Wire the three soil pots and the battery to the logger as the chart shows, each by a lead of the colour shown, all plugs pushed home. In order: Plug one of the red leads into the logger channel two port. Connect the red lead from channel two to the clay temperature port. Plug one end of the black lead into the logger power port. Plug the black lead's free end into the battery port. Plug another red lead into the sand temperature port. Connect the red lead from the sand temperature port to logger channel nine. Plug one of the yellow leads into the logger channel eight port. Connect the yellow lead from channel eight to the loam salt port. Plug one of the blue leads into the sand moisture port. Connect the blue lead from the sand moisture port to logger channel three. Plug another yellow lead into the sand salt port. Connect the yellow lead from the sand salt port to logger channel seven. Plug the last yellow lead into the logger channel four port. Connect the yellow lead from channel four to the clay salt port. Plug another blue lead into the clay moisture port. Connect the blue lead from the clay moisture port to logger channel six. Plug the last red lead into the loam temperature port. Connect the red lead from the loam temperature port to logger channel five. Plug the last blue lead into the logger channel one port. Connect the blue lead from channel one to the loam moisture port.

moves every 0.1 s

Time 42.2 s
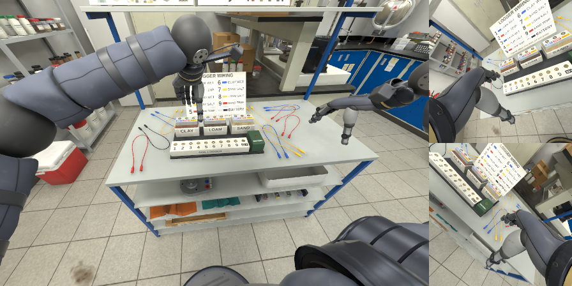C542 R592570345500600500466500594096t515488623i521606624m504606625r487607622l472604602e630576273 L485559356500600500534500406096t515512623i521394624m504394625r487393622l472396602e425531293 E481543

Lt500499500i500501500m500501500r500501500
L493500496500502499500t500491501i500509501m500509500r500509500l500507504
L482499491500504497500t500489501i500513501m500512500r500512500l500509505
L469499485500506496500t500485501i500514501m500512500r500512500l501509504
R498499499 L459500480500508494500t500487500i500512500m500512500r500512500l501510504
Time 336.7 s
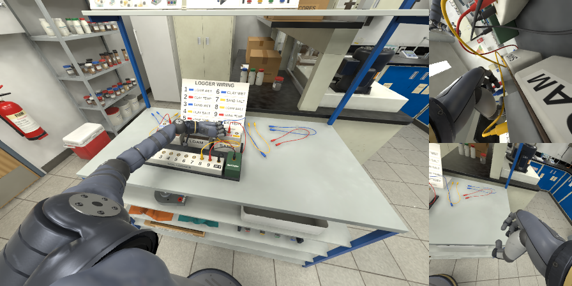C541 R623567290470594517550500587015t517526606i517568608m506544574r491540566l478539560e633573198 L509612404565524572425503566013t518473607i517434608m507456574r490460564l478461559e416597322 E531542

L487488486t500498500r500500502
L487480486e477485493
L488471487t499502500i499497500e477479496
L491461491e481476499
L495453494e487475503
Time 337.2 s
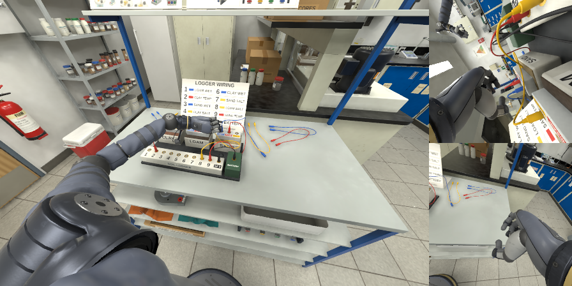C541 R623567290470594517550500587015t517526606i517568608m506544574r491540566l478539560e633573198 L502598397565524572425503566014t517473606i517433608m507456574r490460566l479461559e405588319 E531542

L500449497499500500500i500499500e493475507
L507451497498499501500e498477510
L522461493495497502500e505479514
L535473490491494503500e513482518
L544491488489493505500
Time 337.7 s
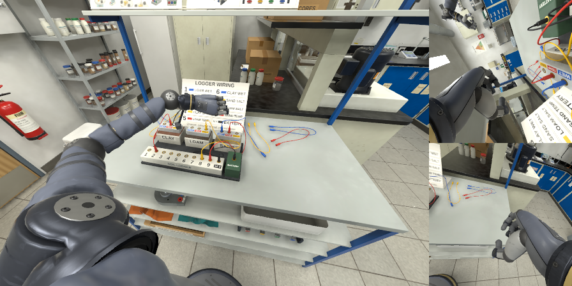C541 R623567290471594517550500587015t517526606i517568608m506544574r491540566l478539560e633573198 L511575394560532573422506562015t517474606i517432608m507456574r490460566l479461559e406576325 E531542

L548507486488493505500
L547517486487492505500
L545523487487491505500
L541526488486491505500
L538528489486491506500
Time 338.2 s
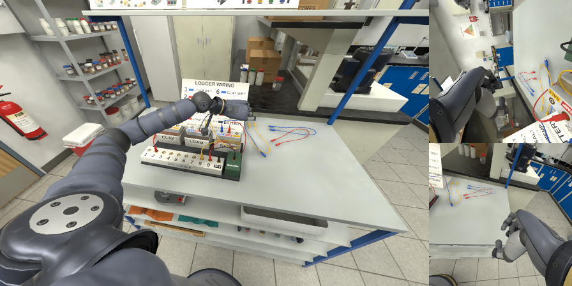C541 R623567290471594517550500587015t517526606i517568608m506544574r491540566l478539560e633573198 L535585387544556570412511547015t517474606i517432608m507456574r490460566l479461559e422576336 E531542

L534530490486491506500
L530531491486491506500
L527532493486491506500
L525532494486491506500
L524533494486491506500
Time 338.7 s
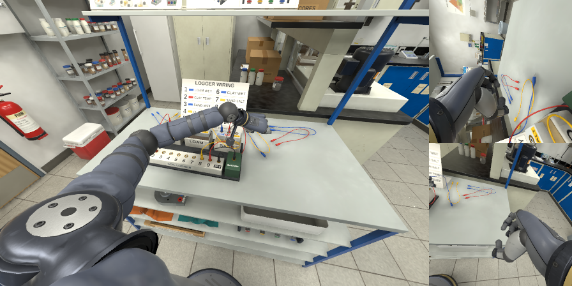C541 R623567290471594517550500587015t517526606i517568608m506544574r491540566l478539560e633573198 L551603383525577558404511528015t517474606i517432608m507456574r490460566l479461559e442581340 E531542

L523532495486491506500
L521533495486491506500
L521533495486491505500
L520534496486491506500
L520533496487491506500
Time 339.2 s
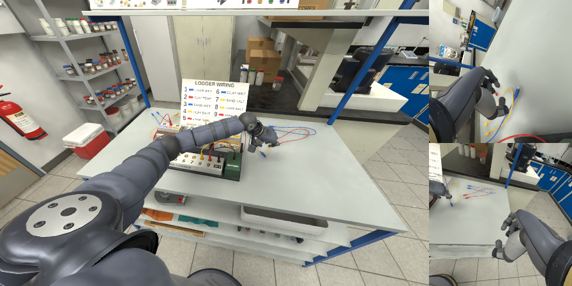C541 R623567290471594517550500587015t517526606i517568608m506544574r491540566l478539560e633573198 L561620380509592539401506510015t517474606i517432608m507456574r490460566l479461559e461586340 E531542

L517527496489493504500
L513520497492495503500
L506511499496497502500
hold
L500500500500500500500
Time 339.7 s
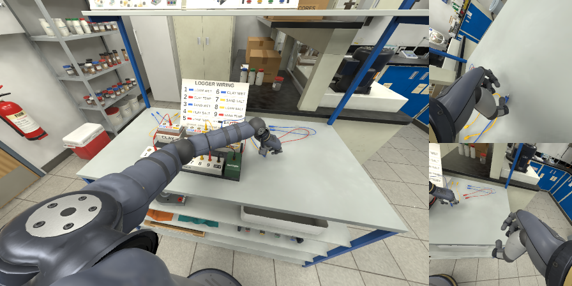C541 R623567290471594517550500587015t517526606i517568608m506544574r491540566l478539560e633573198 L567632378499597525400499499015t517474606i517432608m507456574r490460566l479461559e471587337 E531542

hold
hold
L500499500
hold
hold
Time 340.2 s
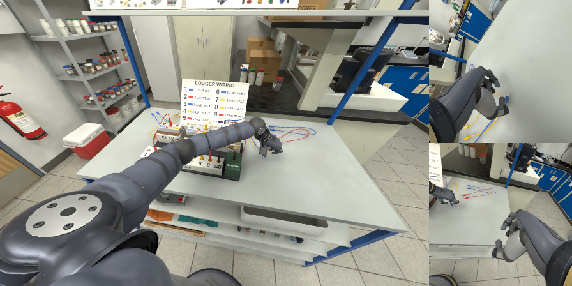C541 R623567290470594517550500587015t517526606i517568608m506544574r491540566l478539560e633573198 L568632378499597525400500499015t517474606i517432608m507456574r490460566l479461559e471587337 E531542

L499499501
hold
hold
hold
B504500500
B516500500
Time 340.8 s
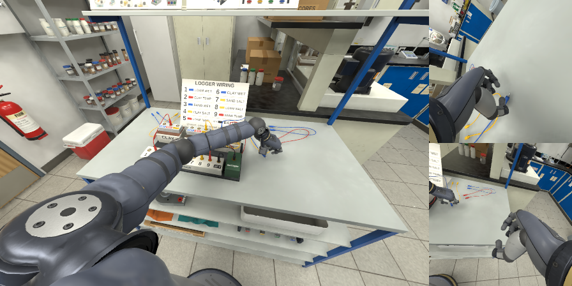C541 R623567290471594518550500587015t517526606i517568608m506544574r491540566l478539560e633573199 L568631379499597525400500499015t517474606i517432608m507456574r490460566l479461559e471587338 E531542

L501501501 B530500500
B536500500
B530500500
B516500500
hold
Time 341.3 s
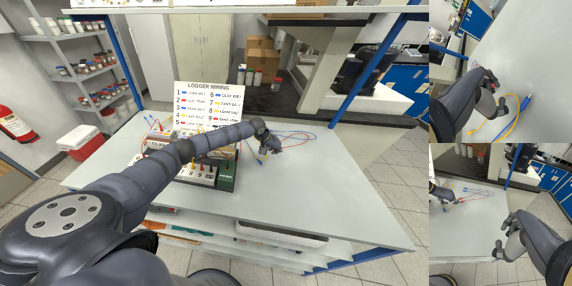C542 R623568289470594516550501587015t517526606i517568608m506544574r491540566l478539560e631573195 L567633377499597524400499499015t517474606i517432608m507456574r490460566l479461559e469587334 E531542

hold
hold
hold
hold
hold
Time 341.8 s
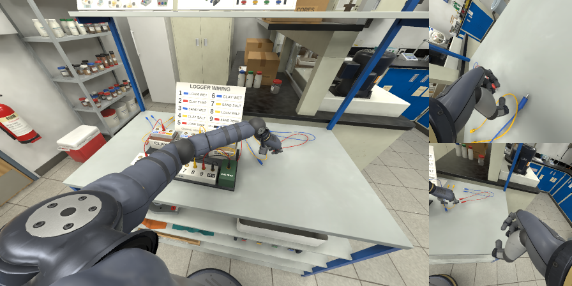C541 R623567290471594518550500587015t517526606i517568608m506544574r491540566l478539560e633573199 L568631379499597525400500499015t517474606i517432608m507456574r490460566l479461559e472587338 E531542

hold
hold
hold
L501503503500497500500
L503508508500494500500
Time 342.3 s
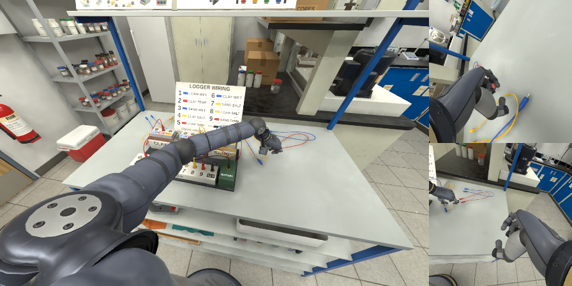C541 R623567290471594518550500587015t517526606i517568608m506544574r491540566l478539560e633573199 L568632379499597525400500498015t517474606i517432608m507456574r490460566l479461559e472587338 E531542

L504510508500492500500
L502509508501491500500
L502507507501492500500
L502507506501493500500
L501510504
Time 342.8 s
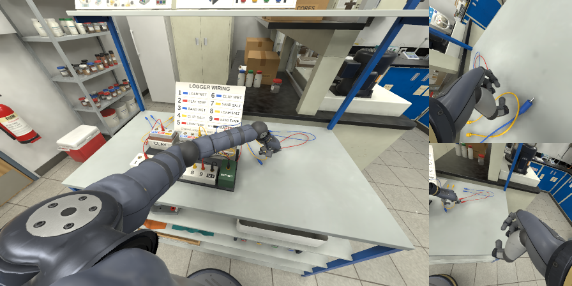C541 R623567290471594517550500587015t517526606i517568608m506544574r491540566l478539560e633573198 L569636383495597525402500483015t517474606i517432608m507456574r490460566l479461559e475588336 E531542

L500514501
L500512500
L500509500
L500507500
L500505500
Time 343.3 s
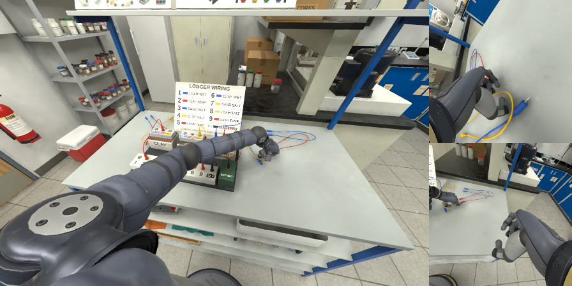C541 R623567290471594517550500587015t517526606i517568608m506544574r491540566l478539560e633573198 L569642384495597525402500482015t517474606i517432608m507456574r490460566l479461559e476591335 E531542

L500503500
hold
hold
Lt500496500i500503501
Lt500495500i500504501
Li500504501
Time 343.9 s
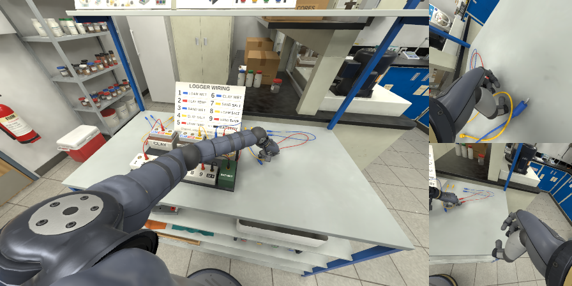C541 R623567290470594517550500587015t517526606i517568608m506544574r491540566l478539560e633573198 L570643384496597526402500482011t517471606i517434607m507456574r490460566l479461559e476591335 E531542

Li501505500
Lt501498500i501505500
Li501505500
Lt500498500i500504501
Lt500497500i500504501
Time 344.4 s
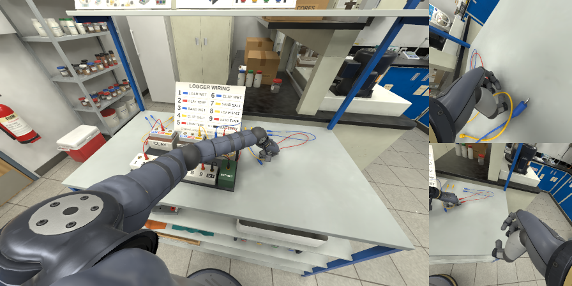C541 R623567290470594517550500587015t517526606i517568608m506544574r491540566l478539560e633573198 L570643384495597526402500482004t518468606i519441607m507456574r490460566l479461559e477591335 E531542

Lt500497500i500504501
Lt500496500i501505501
Li501505500
Lt500497500
Lt500497500i500504500
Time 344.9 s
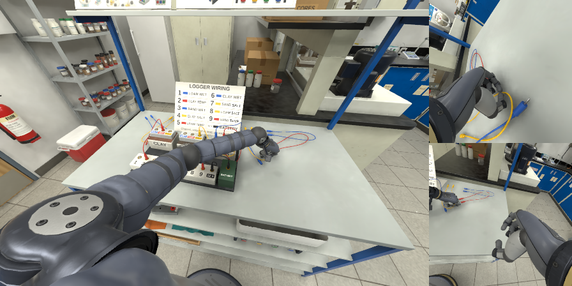C541 R623567290471594517550500587015t517526606i517568608m506544574r491540566l478539560e633573198 L570643384496597526402500482000t518463607i519448608m507456574r490460566l479461559e477591335 E531542

Lt500497500i500504500
Lt500496500i501504499
Lt500495499
Lt500496497i500504497
Lt501489493i502510493m500500498r500500498l500499498
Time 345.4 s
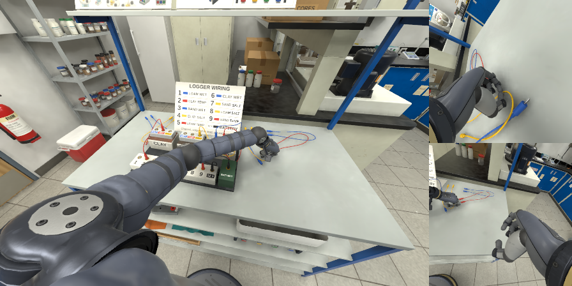C541 R623567290471594517550500587015t517526606i517568608m506544574r491540566l478539560e633573198 L570642384495597526402500482000t518462607i520449608m507456574r490460566l479461559e477591335 E531542

Lt502483488i503516488m500500497r500500497l501500497
Lt503481487i504517487m500500497l501499497
Lm500500497r500500497l501499498
Lm500500497r500500497l501499498
Lm500500497l500500498
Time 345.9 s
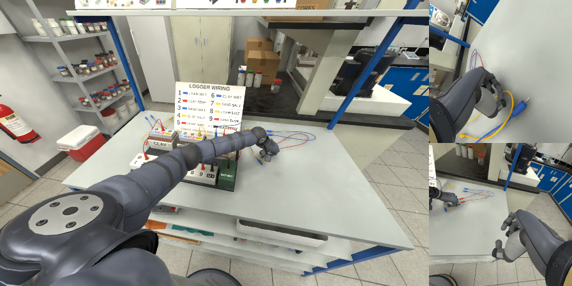C541 R623567290471594517550500587015t517526606i517568608m506544574r491540566l478539560e633573198 L570643384495597526402500482000t518462607i519450607m507456569r490460561l479460555e477591335 E531542

Lm500500497r500500497l500500498
Lm500500497l500500498
Lm500500497r500499497l500499498
Lm500500497l500499498
hold
Lm500499498r499499499l500499499
hold
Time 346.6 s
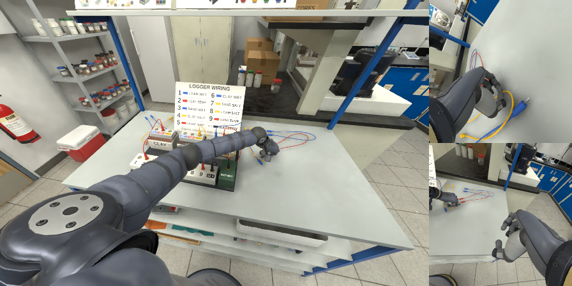C541 R623567290471594517550500587015t517526606i517568608m506544574r491540566l478539560e633573198 L570643384495597526402500482000t518462607i519450607m507455563r490458557l478458551e477591335 E531542

Lr499499499
Lr500498499
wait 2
L499497500
L499491499
L500484493t502483489i503515489
L501481486t501487492i502511492m500500499r500500499l500500499
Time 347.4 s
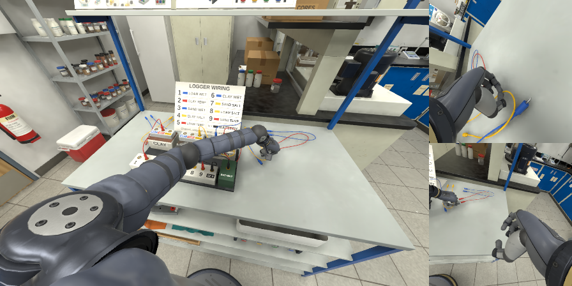C541 R623567290470594517550500587015t517526606i517568608m506544574r491540566l478539560e633573198 L569640383495597526402500482000t518462607i519450607m507455563r490457556l478458551e475590335 E531542

L502483485t501491495i502508495
L501487488
L500493493
L500497498t501490494
hold
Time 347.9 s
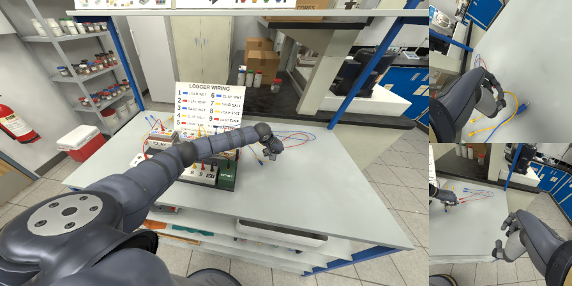C541 R623567290470594517550500587015t517526606i517568608m506544574r491540566l478539560e633573198 L570633377495597526402500482000t518462607i519449608m507455562r490457555l478458550e473589336 E531542

Ll500500501
Lm500500501r500500501
hold
L500501500
L501501500
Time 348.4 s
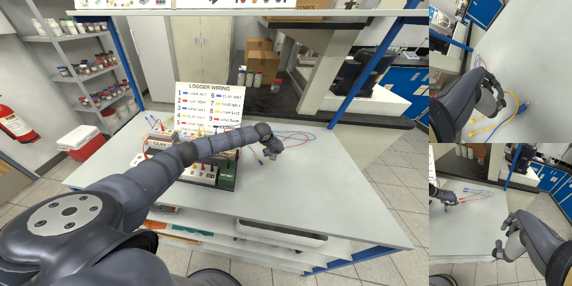C541 R623567290470594517550500587015t517526606i517568608m506544574r491540566l478539560e633573198 L570633377495597525402500482000t518462607i519449608m507455563r490457556l478458551e473589336 E531542

hold
R500500500
hold
hold
L500500489500497499500
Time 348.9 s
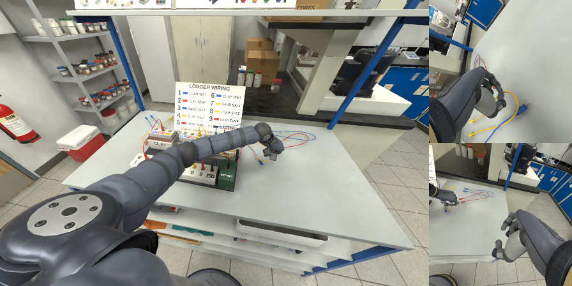C541 R623567290470594517550500587015t517526606i517568608m506544574r491540566l478539560e633573198 L570633377495597525402500481000t518462607i519449608m507455563r490457556l478458551e474589336 E531542

L501499477500494500500
L503499466500492500500
L504499460500490500500t501488493i502510493l501500500
L504500458500489500500t501489494i502509494e505508494
L505499459500490500500t501487492i502511492
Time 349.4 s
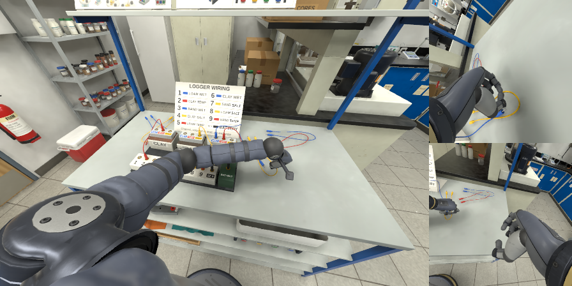C541 R623567290470594517550500587015t517526606i517568608m506544574r491540566l478539560e633573198 L572633359492597525406501466000t518462607i519449608m507455563r490457556l478458551e473594334 E531542

L506500459500490501500t502485491i503513491
L507500458500489501500t502484490i503514490
L510499459500489500500t502482488i503516488
L514500461500490500500t503480487i504517487
L518501463500490501500t503482488i504516488
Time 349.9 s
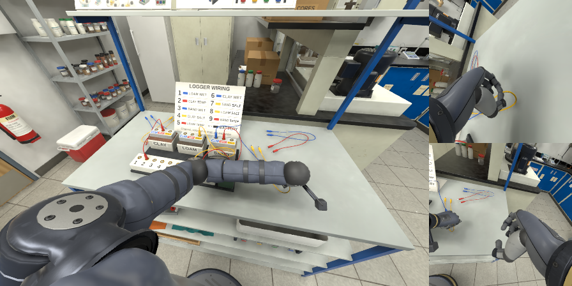C541 R623567290471594517550500587015t517526606i517568608m506544574r491540566l478539560e633573198 L578633334487597522416501446000t518461607i519450608m507455563r490457556l478458551e484600326 E531542

L522501465500490501500t502486492i503512492m500500499r500499499l500500499
L526502467500490500500t501490494i502509494e538493482
L530502470500490500500e540479487
L533502474500490500500t501489493i502510493e543471486
L535503477499490500500t502487492i503511492e543470480
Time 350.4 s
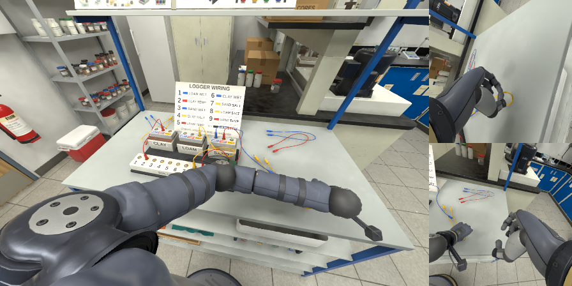C541 R623567290471594517550500587015t517526606i517568608m506544574r491540566l478539560e633573198 L594634317482596519428500431000t518462607i519450608m507455562r490456555l478458550e505592317 E531542

L536503480500490500500t502485490i503513490m500500501l500500501e543468474
L528501486500492500500t502483489i503514489e533474476
L513500494500496499500t503482488i504516488e514488488
Lt503480486i504517486r499501500
Lt502484490i503514490m500500499r499500500l501500500
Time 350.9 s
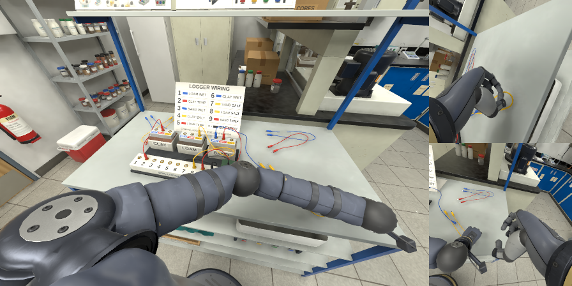C541 R623567290470594517550500587015t517526606i517568608m506544574r491540566l478539560e633573198 L604635313480597517435500424000t518461607i519450608m507455563r490457556l478458551e519582308 E531542

Lt501488493i502510493l500500499
Lt501490494i502509494
hold
Ll501500500
Lm500500501
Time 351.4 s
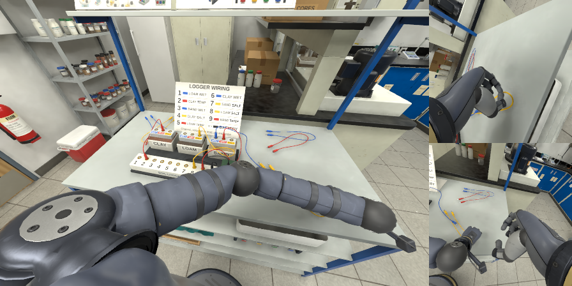C541 R623567290470594517550500587015t517526606i517568608m506544574r491540566l478539560e633573198 L604635313481597517435500424000t518462608i519450608m507455562r489456555l478458550e519583308 E531542

hold
hold
hold
hold
L498500500500504500500
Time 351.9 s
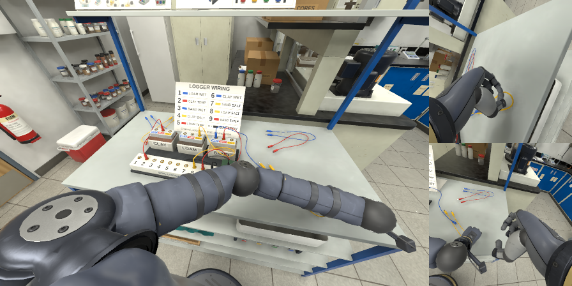C541 R623567290470594517550500587015t517526606i517568608m506544574r491540566l478539560e633573198 L604635313481597517434500425000t518462608i519450608m507455563r489456555l478458550e519583308 E531542

L496501501500510500500
L493502502500514500500
L492502501500516500500
L492502501500517500500
L492502501500518500500
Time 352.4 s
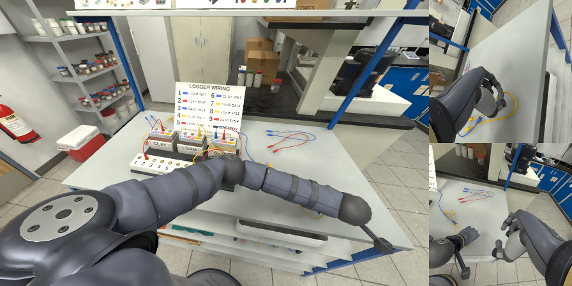C541 R623567290470594517550500587015t517526606i517568608m506544574r491540566l478539560e633573198 L600636313486596523415500447000t518462608i519450608m507455563r489456555l478458550e511584317 E531542

L492502501500518500500
L492502502499517500500
L492502502499517500500
L492501502500517500500e483496516
L492502502500517500500e484495515
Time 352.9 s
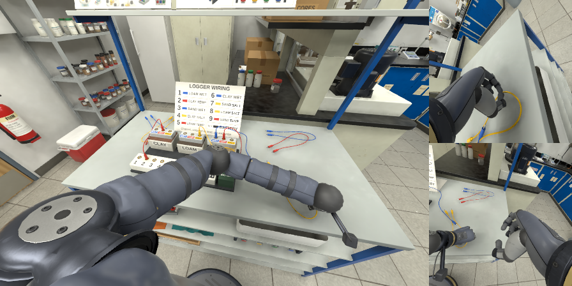C541 R623567290470594517550500587015t517526606i517568608m506544574r491540566l478539560e633573198 L597637314494596526403500475000t518462608i519450608m507455563r489456555l478458550e501584326 E531542

L492502502500518500500
L489502502500518500500
L487502503499517500500
L485503503499517500500
L485503503500518500500
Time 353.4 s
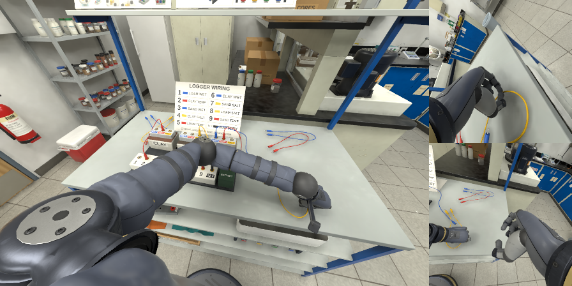C541 R623567290470594517550500587015t517526606i517568608m506544574r491540566l478539560e633573198 L590638315504596526401500512000t518462608i519450608m507455563r489456556l478458550e491582333 E531542

L485503504500518500500
L485503504499517501500t501488492i502511492
L485503503499517501500t501489493i502510493
L486502503500517500500t501490494i502509494e486488509
L488502503500515500500t501488492i502511492
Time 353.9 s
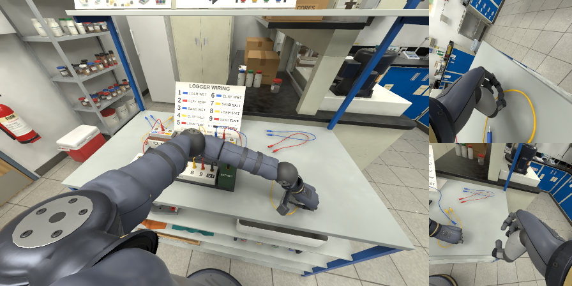C541 R623567290470594517550500587015t517526606i517568608m506544574r491540566l478539560e633573198 L582640317512596524410500544000t518462608i519450608m507455563r489456555l478458550e481578338 E531542

L491501503500511500500t501489493i502510493
L495501501499506500500t501490494i502509494
hold
L500500500
hold
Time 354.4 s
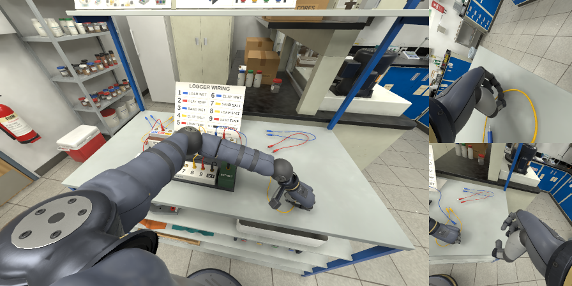C541 R623567290470594517550500587015t517526606i517568608m506544574r491540566l478539560e633573198 L580640317513597522414500551000t518462608i519450608m507455563r489456556l478458550e479577339 E531542

hold
hold
L500503500
L500505500l500500501
L500504500t500495496i501503496m499500502r500502502l501501502
